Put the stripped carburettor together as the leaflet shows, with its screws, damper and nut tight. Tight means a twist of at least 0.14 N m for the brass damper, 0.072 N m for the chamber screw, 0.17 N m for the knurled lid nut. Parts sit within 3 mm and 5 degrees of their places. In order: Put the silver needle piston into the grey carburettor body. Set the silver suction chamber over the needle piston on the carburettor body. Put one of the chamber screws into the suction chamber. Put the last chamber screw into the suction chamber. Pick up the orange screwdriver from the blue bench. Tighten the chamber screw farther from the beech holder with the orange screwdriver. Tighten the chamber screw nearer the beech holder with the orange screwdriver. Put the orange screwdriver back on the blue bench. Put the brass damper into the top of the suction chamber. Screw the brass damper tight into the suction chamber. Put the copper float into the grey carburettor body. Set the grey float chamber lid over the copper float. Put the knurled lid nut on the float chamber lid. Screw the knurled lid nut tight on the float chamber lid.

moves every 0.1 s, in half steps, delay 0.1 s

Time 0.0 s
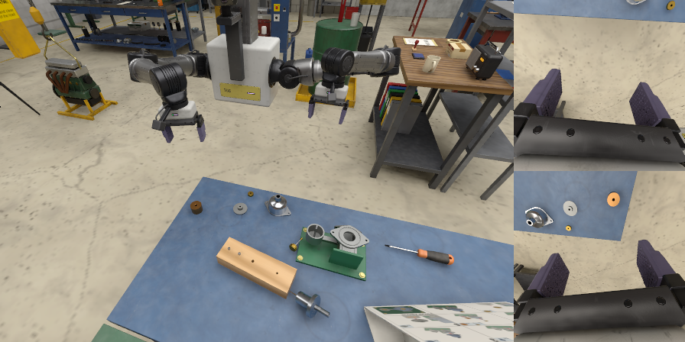C544 R445612402505600494400505505094e398581471 L559613429495599486410502544094e623588485

hold
B503500496
B512500485
B524500469
B536501454
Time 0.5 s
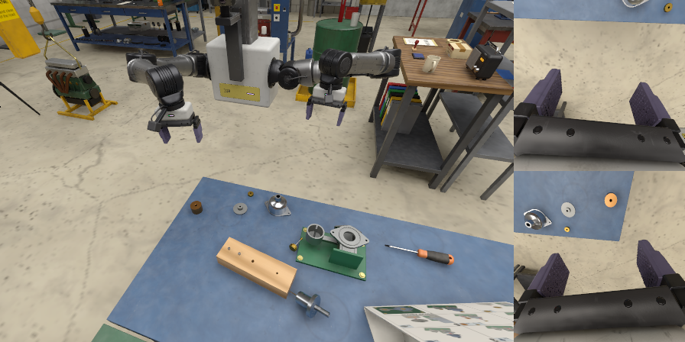C544 R440612401505600494400505508094e396581471 L555614425495599487411502546094e621588481

B545502443
B552504434
B557508428
B558511426
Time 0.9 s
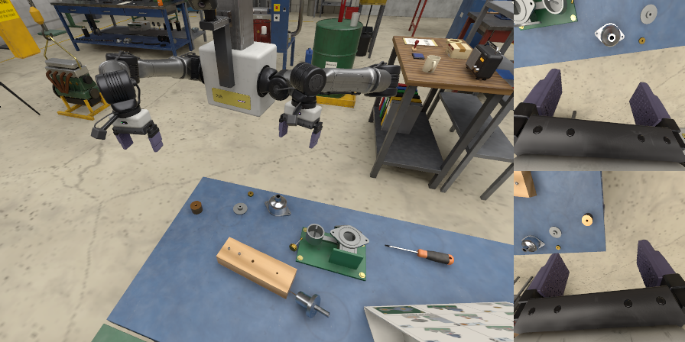C544 R409612392504600493403505525094e380581469 L526614395492599488421502561094e604588443

B556513428
B550515433
B543515442
B534514453
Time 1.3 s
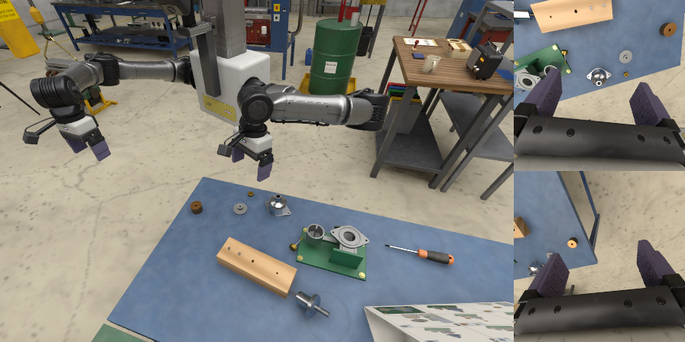C544 R375612386502600492411505545094e362581468 L491613365490599489435502576094e575587395

B523511467
B512506482
hold
hold
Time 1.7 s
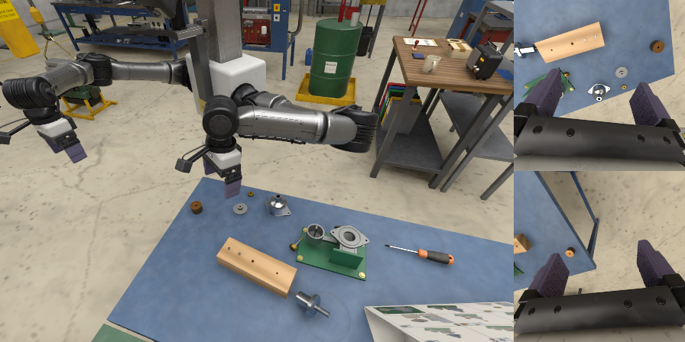C544 R363611385502600492415505552094e355581469 L476613355489599490442502581094e559587374

hold
hold
hold
hold
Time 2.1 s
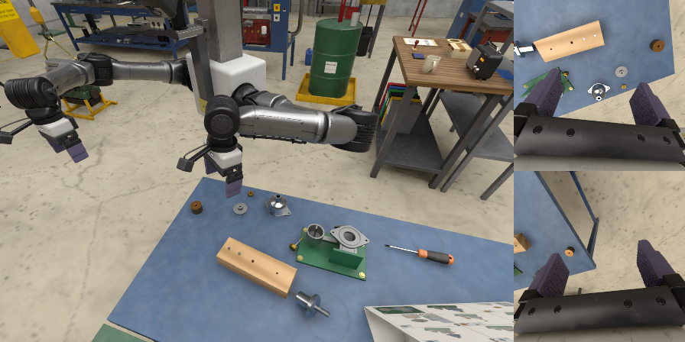C544 R363612386502600492415505552094e355581469 L477613356489599490442502581094e560588374

hold
L519516485502486499460
L538534467504468500460
L554550453504454500460
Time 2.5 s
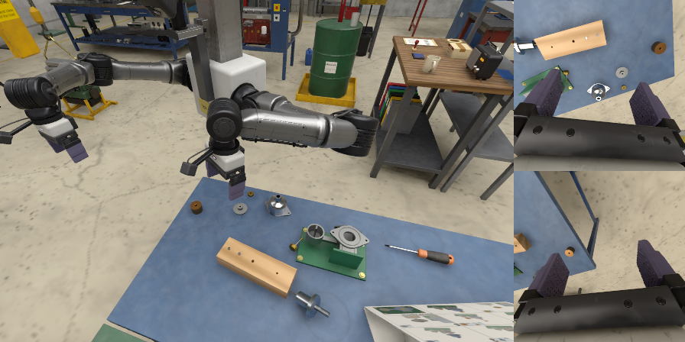C544 R363612385502600492415505552094e355581469 L479616353490599490436501577094e560590374

Re500500500 L562558446504448500500e493666488
L565562445506444499460e499628507
L573564442505442497460e520578528
L575562441502440496467e525550532
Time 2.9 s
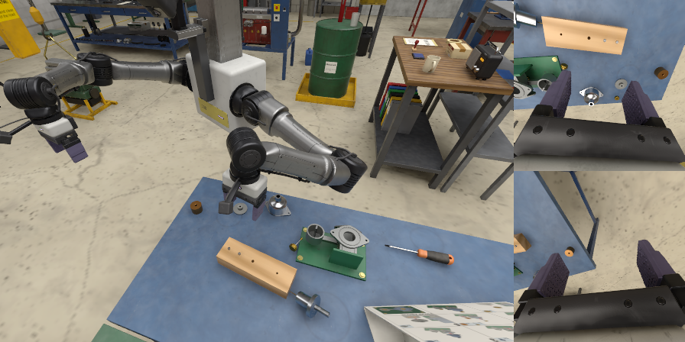C544 R363612386502600492415505552094e355581469 L492627342493599492412497547066e560621372

L575562441502440496500e525540532
L573562442502440496500e527524531
L572564441502440496500e528506528
L574562440501440497500e528490525
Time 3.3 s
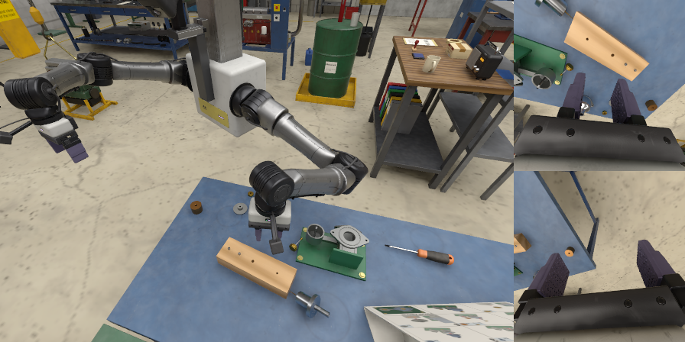C544 R363612386502600492415505552094e355581469 L508641330498600492400498506038e566630379

L574560440499442498500e524488521
L572562441498442497500
L571562439498440497500
L571564439498440497500
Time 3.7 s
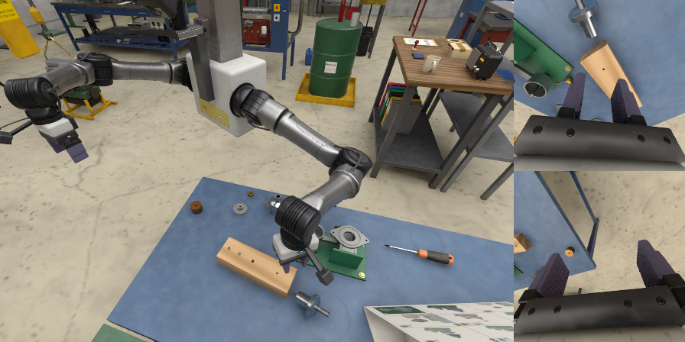C544 R363612386502600492415505552094e355581469 L523654317503600493407500463038e570629383

L572562441496440498500
L568562445496446498500
L559562450496454498500
L538560467496470498500
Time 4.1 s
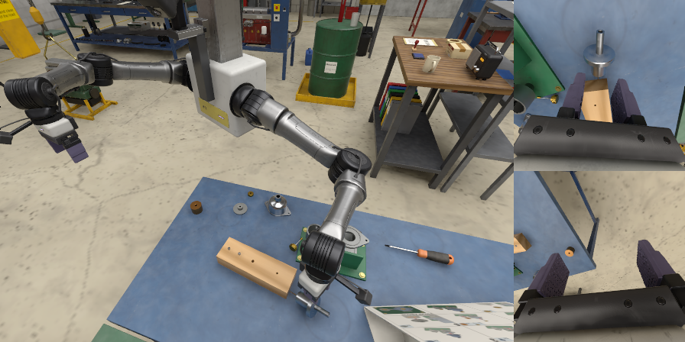C544 R363612386502600492415505552094e355581469 L537667306506600495429501429038e569629382

L520556482496486498500
L508538493
hold
hold
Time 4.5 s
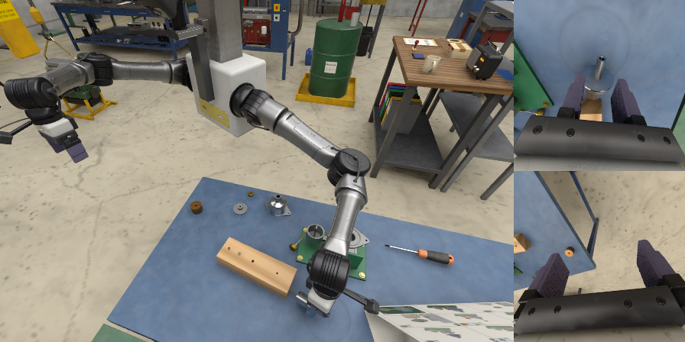C544 R363612386502600493415505552094e355581469 L541677302508599494437500423038e568628381

hold
L502522499e501490497
L502542499e498494497
L503550498500498500500e496500498
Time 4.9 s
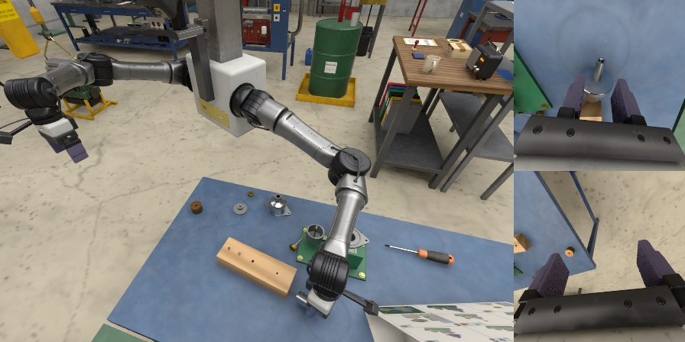C544 R363612385502600493415505552094e355581469 L542680302508599494437500423038e568628381

L502548496e494498494
L505540497
L503528498
L502514499
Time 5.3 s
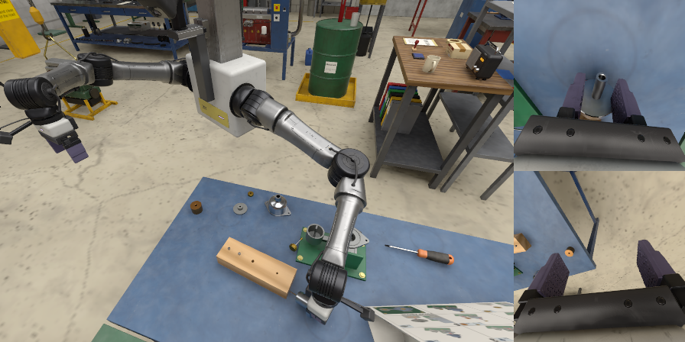C544 R363612385502600493415505552094e355581469 L542689301508599494437500422038e567627379

hold
hold
L500500500500500500470
hold
hold
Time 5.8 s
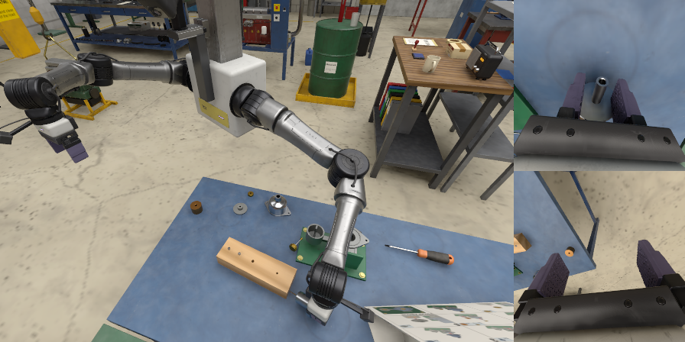C544 R363612385502600493415505552094e355581469 L543691301508599494437500422038e567627379

hold
hold
hold
hold
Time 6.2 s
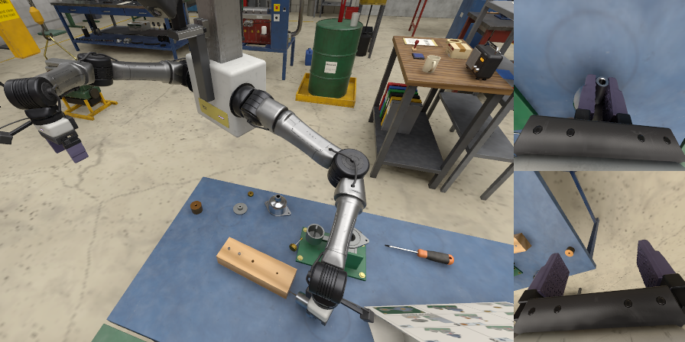C544 R363612385502600493415505552094e355581469 L542690301508599494437500422014e567627379

hold
L500498500
L502490499
L505478497
L504460495
L502446496
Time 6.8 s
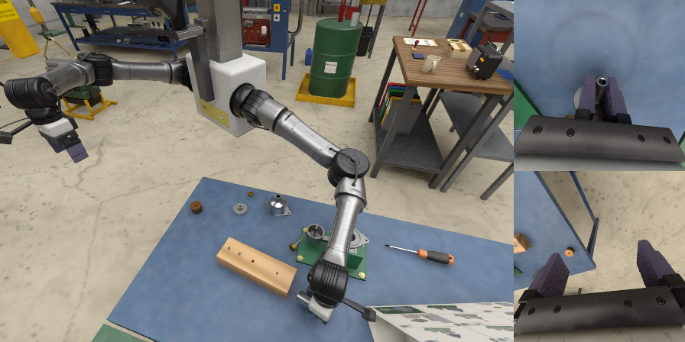C544 R363612386502600493415505552094e355581469 L543687301508599493437500422013e567627379

L502446499
L500454500
L500474500
L500490500
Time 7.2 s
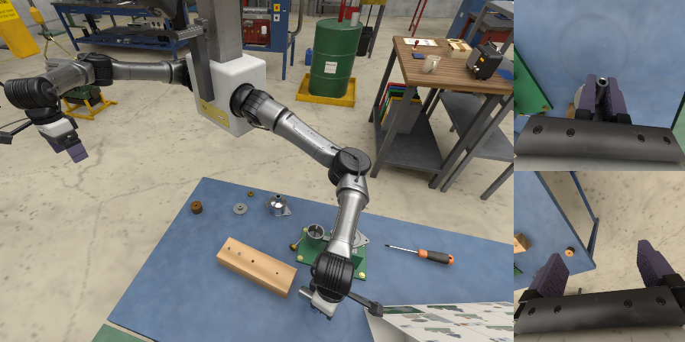C544 R363612386502600493415505552094e355581469 L543677301508599493437500422013e568627380

hold
hold
L500478500
L499454498
L499432498
